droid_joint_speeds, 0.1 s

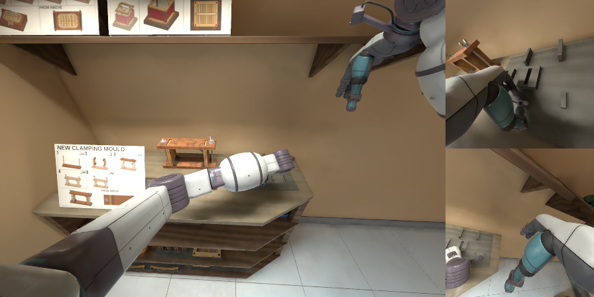R joints 99 38 -39 104 52 -115 48, 738 -228 503, 0 0 -100, 99 -17 0, 119, tips 21 -14 152, 30 130 154, 6 130 155. L joints 78 13 -70 81 22 -109 107, 786 -8 24, 0 0 -100, -59 -81 0, 16, tips 24 -32 133, 26 -84 135, 9 -55 92. Torso joints 497. Camera 189 23 642, 79 21 -58, 26 -97 0

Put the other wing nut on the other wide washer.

[0.00, 0.00, 0.00, 0.00, 0.00, 0.00, 0.00, 0.00, 0.000, 0.000, 0.000, 0.000, 0.000, 0.000, 0.000, 0.000, 0.000, -0.03, -0.01, -0.01, -0.05, -0.03, 0.05, 0.00, 0.89, 0.001, -0.015, 0.001, -0.002, 0.015, 0.000, 0.000, 0.000, 0.000, 0.000]
